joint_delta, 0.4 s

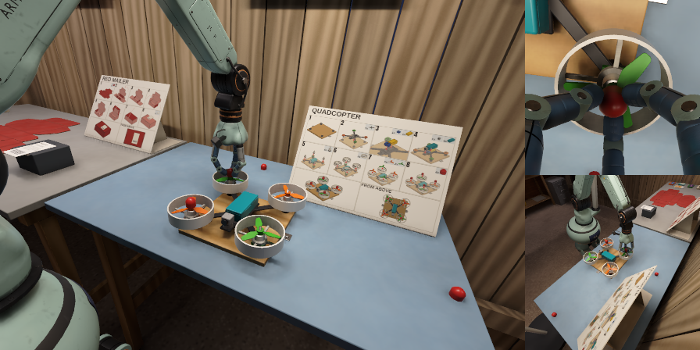R joints 11 23 104 2 42 -80, 455 -96 94, 1 -1 -100, 38 92 0, 18, tips 0 -17 146, 15 9 146, -14 9 146. Torso joints 218. Base. Camera -109 -419 406, 83 33 -45, 40 -92 7

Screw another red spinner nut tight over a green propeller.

R501500505502495976485t500515493i482489489m516488490 B500500500
